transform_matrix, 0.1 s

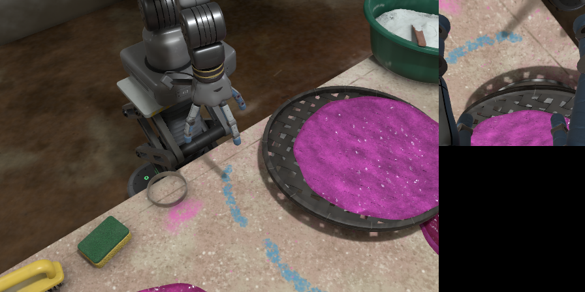R 371 -89 174, 3 3 -100, 0 100 3, 126, tips 0 -73 123, 72 0 123, 0 72 123, -72 0 123. Camera 853 -404 742, -55 37 -75, 60 80 -5
matrix: -1.000 -0.002 0.026 0.371 -0.001 0.999 0.035 -0.089 -0.026 0.035 -0.999 0.174; gripper: 0.126; thumb: 0.000 -0.073 0.123; index: 0.072 0.000 0.123; middle: 0.000 0.072 0.123; ring: -0.072 0.000 0.123

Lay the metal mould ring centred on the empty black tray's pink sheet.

matrix: -1.000 -0.002 0.029 0.358 -0.001 0.999 0.042 -0.134 -0.029 0.042 -0.999 0.155
